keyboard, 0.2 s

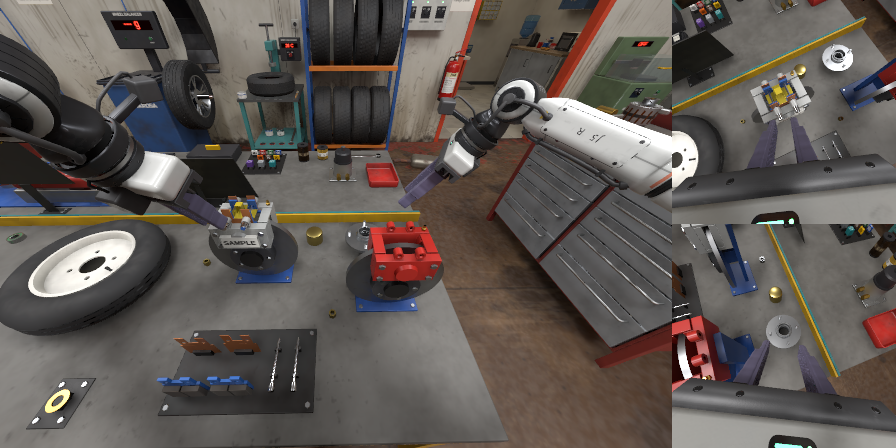R 181 327 459, -44 87 22, 45 0 89, 53. L -227 271 304, 11 90 43, 96 1 -28, 26. Base. Head 0 43. Camera 1366, 0 68 73, 100 0 0

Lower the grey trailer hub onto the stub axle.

R> a1 f48 w9 x27 L> d35 r1 e8
